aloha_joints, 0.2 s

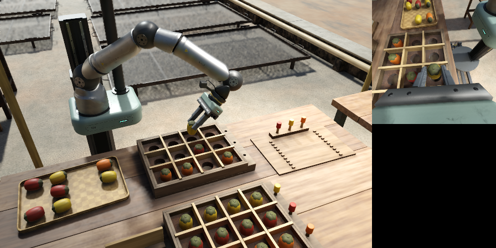R joints -50 49 2 70 -27 99 149, 439 345 114, -2 -71 -71, -100 3 0, 36. Torso joints 467. Base. Camera 1307 -20 802, -75 29 -59, 37 93 -1
[-0.871, 0.859, 0.041, 1.228, -0.467, 1.721, 2.599, 0.33, 0.467, 0.000, 0.000, 0.000]

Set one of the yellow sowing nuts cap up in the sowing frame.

[-0.871, 0.862, 0.041, 1.233, -0.466, 1.713, 2.602, 0.28, 0.467, 0.000, 0.000, 0.000]
